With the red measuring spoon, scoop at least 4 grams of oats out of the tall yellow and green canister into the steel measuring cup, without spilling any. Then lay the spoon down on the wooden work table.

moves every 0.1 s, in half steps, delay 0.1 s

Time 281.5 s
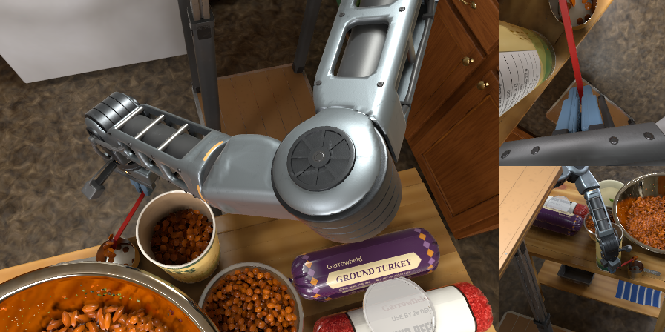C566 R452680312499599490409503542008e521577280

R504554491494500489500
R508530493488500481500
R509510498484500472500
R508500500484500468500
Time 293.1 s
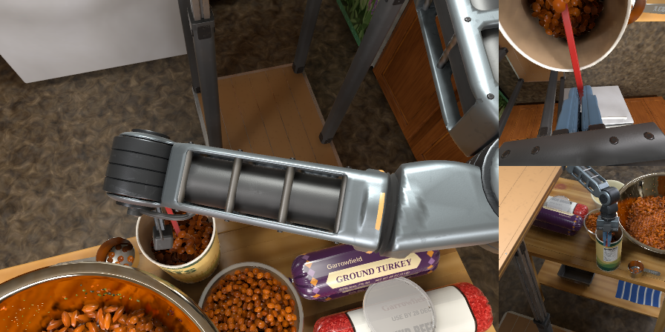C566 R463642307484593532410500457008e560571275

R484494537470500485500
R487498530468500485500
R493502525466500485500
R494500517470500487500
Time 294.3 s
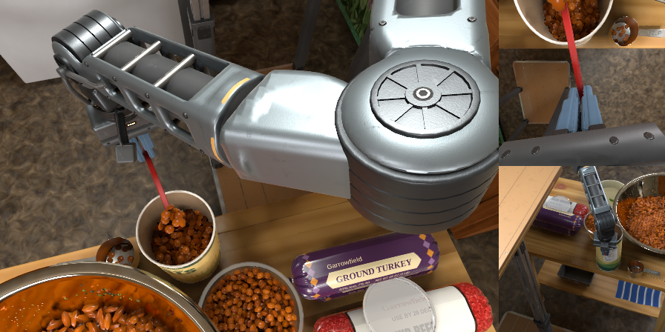C566 R459642315504600491410500457008e528553277

hold
R501492504
R501484504500502500500
R498476508500506500500
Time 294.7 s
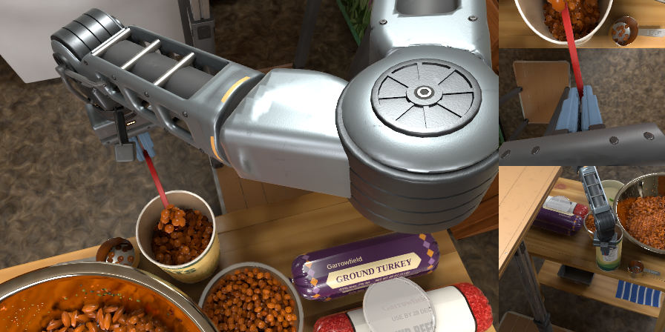C566 R459642316504600491410500457008e528553277

R495470513500512500500
R490476518500526500500
R487484522500538500500
R487492522500542500500
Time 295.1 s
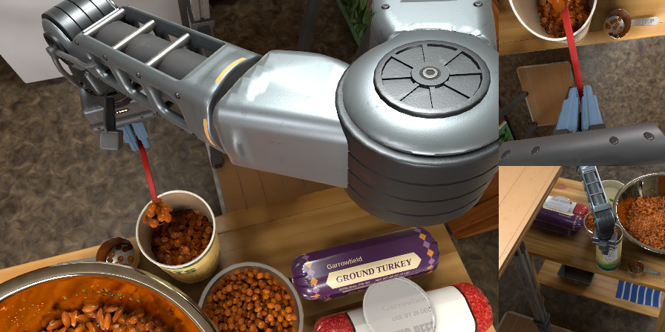C566 R457637318503600491404500471008e527550278

R488496518498544500500
R487498514498544500500
R488498510500544500500
R489498502500542502500
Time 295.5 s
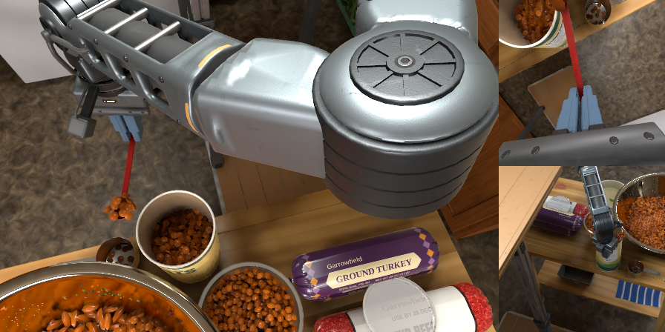C566 R454637321500599490400501505008e523549279

R488506497500542502500
R488530489500540500500
R491558484500532498500
R496576481498520500500
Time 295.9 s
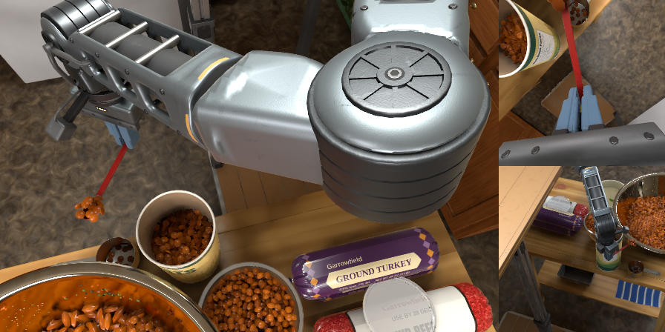C566 R451642319497600491406501535008e523551279

R497584483498508500500e494548499
R501586484e492548500
R503586484
R503586484498500500500
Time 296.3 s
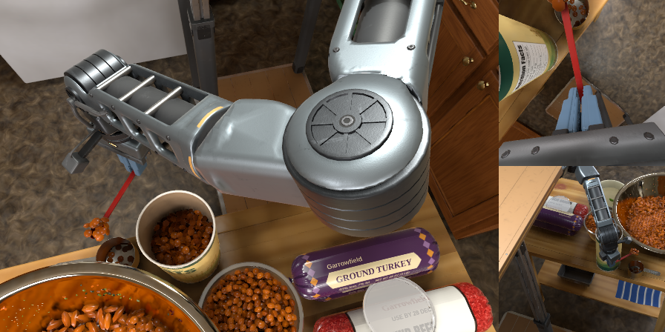C566 R451661315498600491409502541008e521562279

R503588484
R501582484498500498500
R503578484
R503570488497500495500
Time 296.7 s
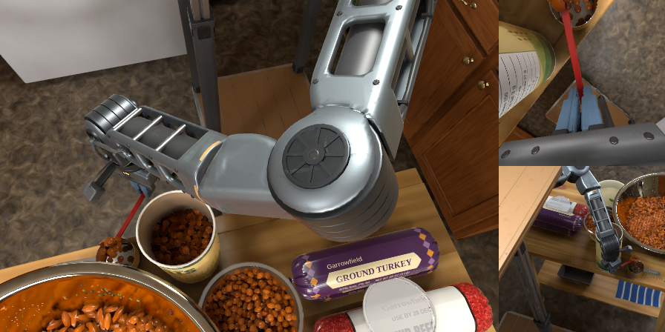C566 R452681311500599490409504541008e520575280

R504558491496500491500
R506534493492500482500
R507514495485500474500
R508504500482500468500
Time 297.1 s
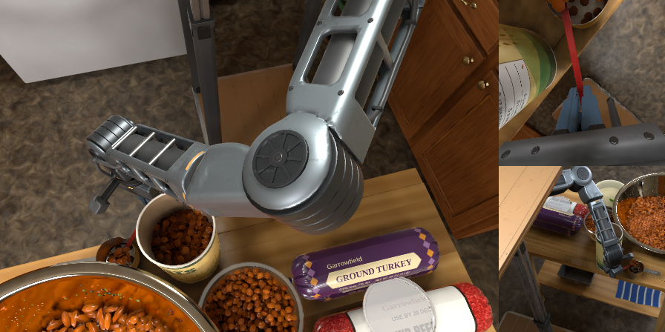C566 R453693309510598485410516541008e514584283

R510500500483500466500
R508500500483500466500
R506500499483500466500
R504498499484500468500
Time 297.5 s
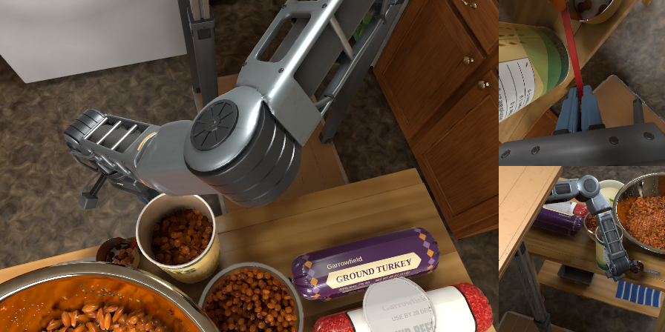C566 R455694308535590473418543537008e499585291

R502496500486500470500
R500496502485500472500
R500496502487500473500
R500496500487500475500
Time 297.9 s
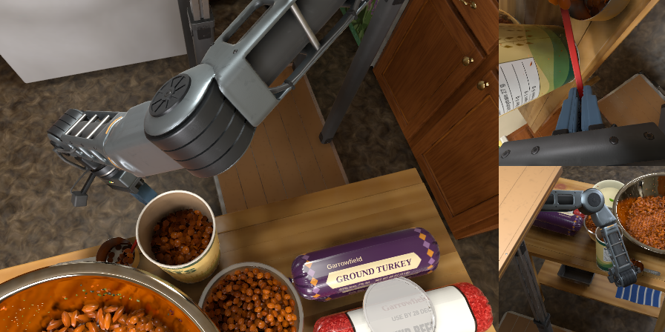C566 R455693308555576465431565532008e487589302

R500498500487500475500
R500498502485500472500
R497496503484502470500
R497496505484502468500
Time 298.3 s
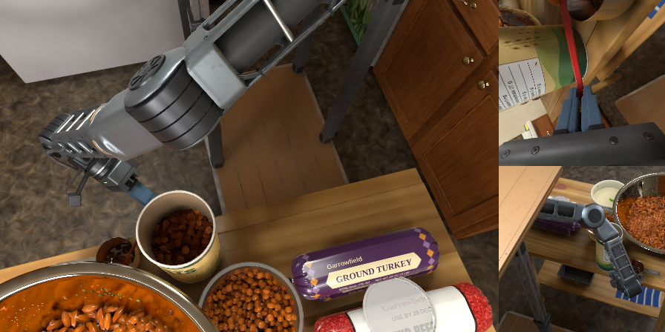C566 R454693308569559458446581524008e478596314

R497496505486500470500
R497496505489500477500
R499496506491500484500
hold
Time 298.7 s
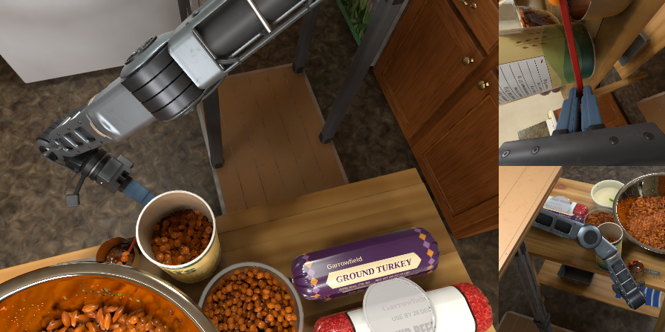C566 R453693308580540454464592516008e472606330

R502498502498502498500
hold
hold
hold
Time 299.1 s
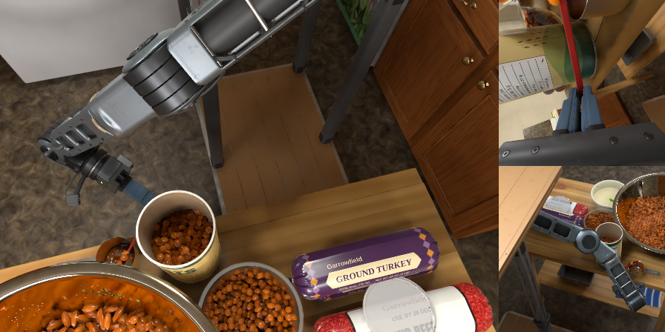C566 R453693309580537453466593516008e471609334

hold
hold
R503496503
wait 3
R500496502501500504500
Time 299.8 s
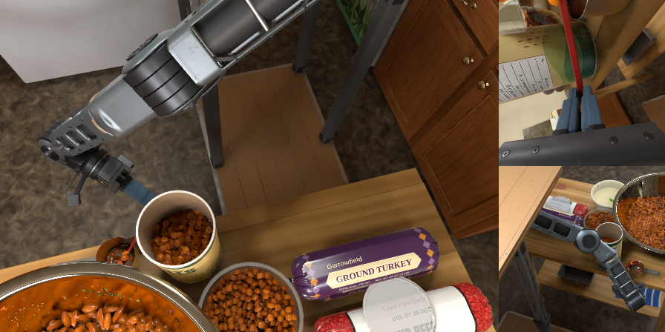C566 R454693309580537453466593516008e471608334

R500494502504500511500
R500492502508500518500
R499492506513500525500
R497490505514498532500
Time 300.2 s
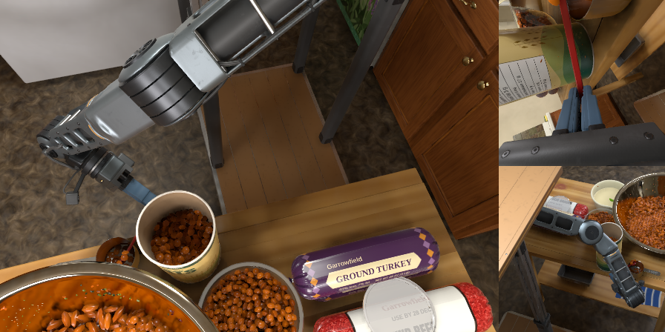C566 R453693309575547455457588520008e472603327

R497490505515498534500
R499490506516500532500
R499490504516500532500
R497492503516498532500
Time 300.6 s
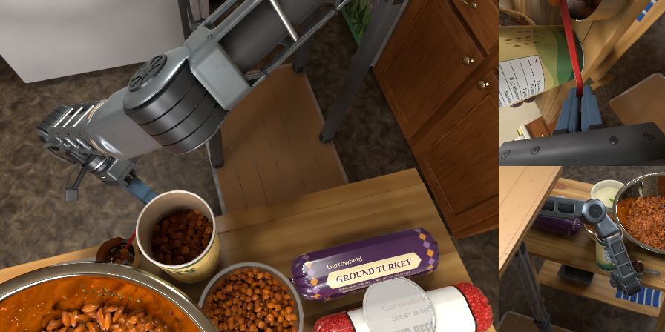C566 R453692310561570461437572529008e479592311

R497492505516498532500
R497490505515500534500
R499490504515500534500
R499492504516500532500
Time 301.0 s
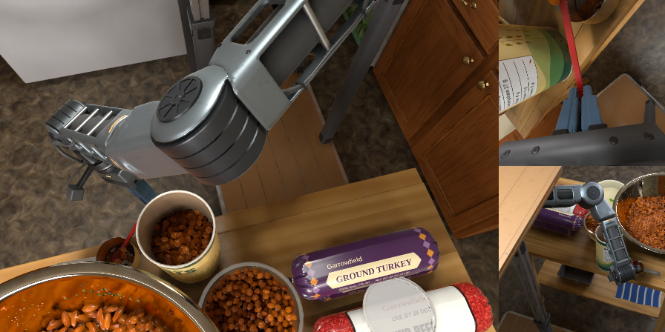C566 R452690310540587471421549536008e490585298

R499492506516500532500
R497486505516500532500
R497478503516500532500
R499458506516500532500e570468460
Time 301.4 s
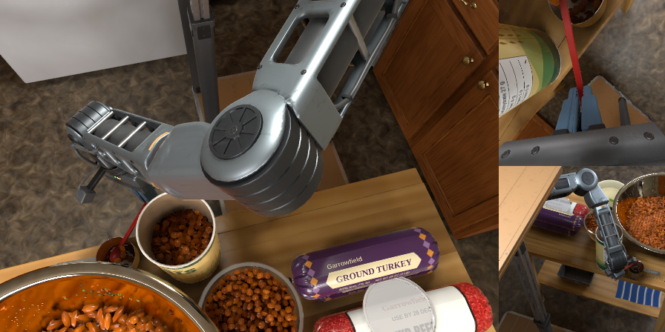C566 R451689311517597481412524541008e504581288

R498434508514500530500e565458465
R498414510508500518500
R500400510504500509500
R500394510
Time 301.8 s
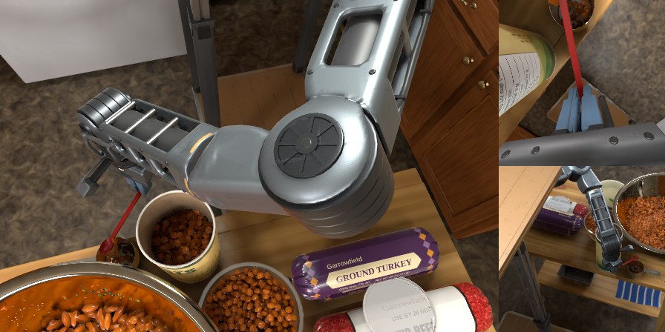C566 R450673312499599489409504542008e518572280

R500396508
R498396508500500500500
R499394506
R502394500502500500500
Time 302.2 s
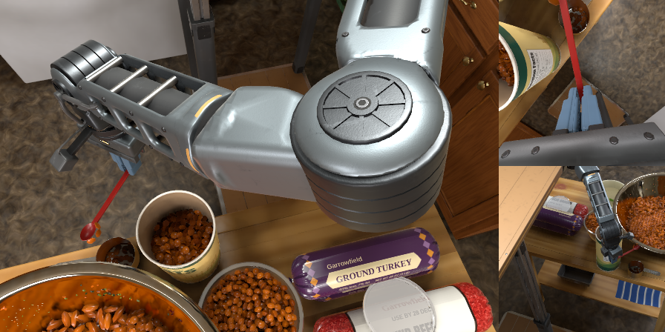C566 R450650313498599490409502542008e522558279

R504400489e526434502
R512432455500500500500
R518464424498500502500
R522488407498500502500
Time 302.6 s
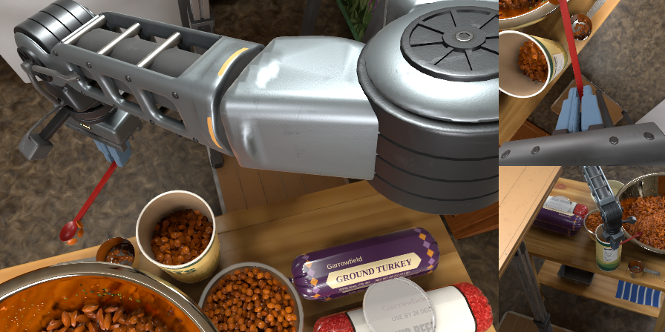C566 R452633306497599490409502542008e529544278

R522502407495500503500
R517522430486500507500
R508534461479500510500
R503532484481500510500
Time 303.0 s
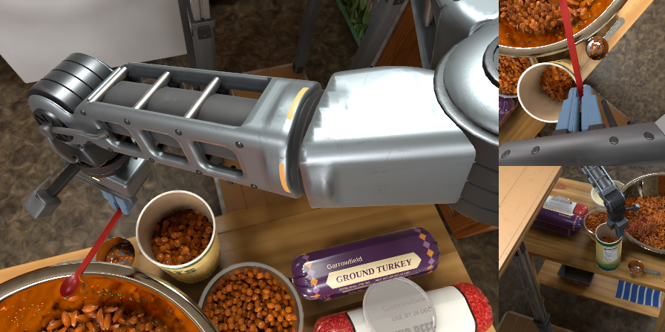C566 R456635289494598483409501542008e540545276

R501520496488500508500
R500508502493500503500
R499500504
hold
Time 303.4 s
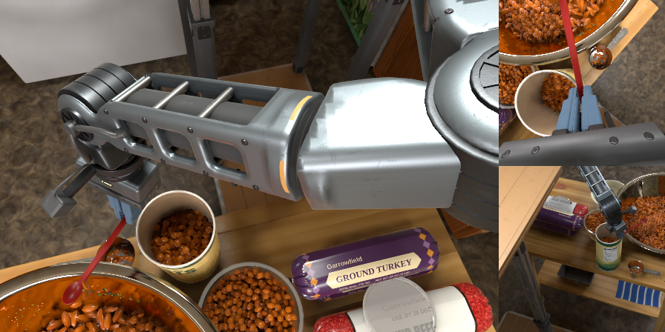C566 R456640287490596476409501542008e540547276

hold
hold
R507498506500502500500
R516498512502504500500
R531498519502506498500
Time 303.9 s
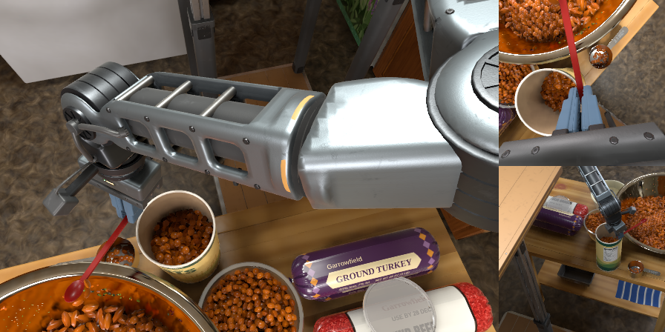C566 R457640288489596476410501543008e541547276

R544498526504510499500
R558498533507514497500e547486500
R567498539507516495500e549482502
R573498542507518495500
